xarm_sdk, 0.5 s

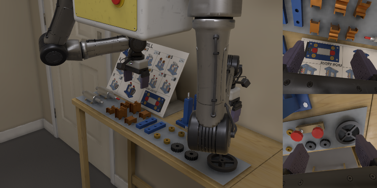R 300 -120 161, 0 0 -100, 0 -100 0, 94. L 280 299 160, -1 0 -100, 0 100 0, 94. Base. Camera -568 -680 668, 61 68 -40, 75 -67 1
right.set_servo_cartesian([300.4, -119.9, 160.9, 179.9, -0.1, 0.1])
right.set_gripper_position(850)
left.set_servo_cartesian([279.8, 299.1, 159.9, -179.9, -0.3, -179.8])
left.set_gripper_position(850)
base.move(0.0, 0.0, 0.0)

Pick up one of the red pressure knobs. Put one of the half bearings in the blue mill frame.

right.set_servo_cartesian([300.4, -119.9, 151.9, 179.9, -0.1, 0.1])
left.set_servo_cartesian([279.9, 299.5, 151.0, -179.9, -0.3, -179.8])
